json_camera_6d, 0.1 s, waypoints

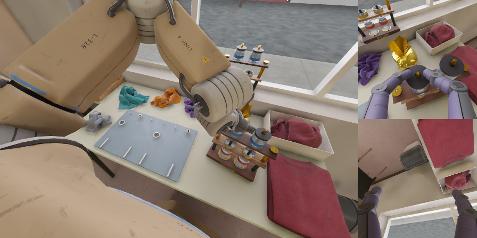R 603 155 202, 32 41 85, -63 -58 52, 126, tips 0 -74 146, 0 74 147. L 217 8 473, 61 6 79, 62 58 -52, 20, tips 0 19 146, 0 -17 146. Base. Head 36 48. Camera 626, 0 -67 -74
{"right": {"position": [0.603, 0.155, 0.202], "rotation": [-0.706, 0.704, -0.078, -0.633, -0.577, 0.516], "gripper": 0.126, "thumb": [0.000, -0.074, 0.146], "index": [0.000, 0.074, 0.147]}, "left": {"position": [0.217, 0.008, 0.473], "rotation": [0.494, -0.809, -0.318, 0.622, 0.585, -0.521], "gripper": 0.020, "thumb": [0.000, 0.019, 0.146], "index": [0.000, -0.017, 0.146]}, "base": [0.000, 0.000, 0.000], "head": [0.627, 0.837]}

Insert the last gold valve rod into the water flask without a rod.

{"right": {"position": [0.603, 0.155, 0.202], "rotation": [-0.707, 0.701, -0.087, -0.635, -0.576, 0.515], "gripper": 0.126, "thumb": [0.000, -0.074, 0.146], "index": [0.000, 0.074, 0.147]}, "left": {"position": [0.217, 0.002, 0.467], "rotation": [0.495, -0.813, -0.307, 0.628, 0.579, -0.520], "gripper": 0.021, "thumb": [0.000, 0.019, 0.146], "index": [0.000, -0.018, 0.147]}, "base": [0.000, 0.001, 0.000], "head": [0.614, 0.837]}
